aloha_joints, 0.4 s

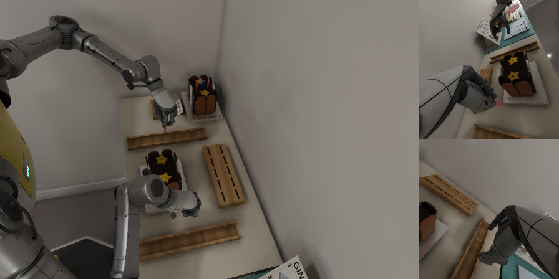R joints 18 37 -45 132 4 -100 69, 509 -198 189, 0 0 -100, 98 -21 0, 38, tips 12 13 134, 16 88 135, 7 47 80, -11 43 71. L joints 50 64 -62 115 83 -47 -14, 584 187 219, 0 -1 -100, -33 94 -1, 0, tips 17 -43 134, 26 -56 135, 7 -57 136, -11 -45 64. Torso joints 928. Base. Camera 314 -623 1105, 34 56 -75, 90 -44 8
[0.880, 1.111, -1.076, 2.012, 1.441, -0.814, -0.251, 0.00, 0.017, -0.043, 0.134, 0.026, -0.056, 0.135, 0.007, -0.057, 0.136, -0.011, -0.045, 0.064, 0.313, 0.644, -0.784, 2.308, 0.078, -1.750, 1.205, 0.37, 0.012, 0.013, 0.134, 0.016, 0.088, 0.135, 0.007, 0.047, 0.080, -0.011, 0.043, 0.071, 0.928, 0.000, 0.000, 0.000]

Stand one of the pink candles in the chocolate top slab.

[0.960, 0.935, -1.141, 1.999, 1.453, -0.862, -0.328, 0.00, 0.018, -0.048, 0.133, 0.025, -0.053, 0.134, 0.007, -0.054, 0.134, -0.011, -0.045, 0.064, 0.312, 0.645, -0.783, 2.309, 0.078, -1.749, 1.205, 0.37, 0.013, 0.013, 0.134, 0.016, 0.089, 0.135, 0.006, 0.047, 0.080, -0.011, 0.044, 0.071, 0.928, 0.000, 0.000, 0.000]
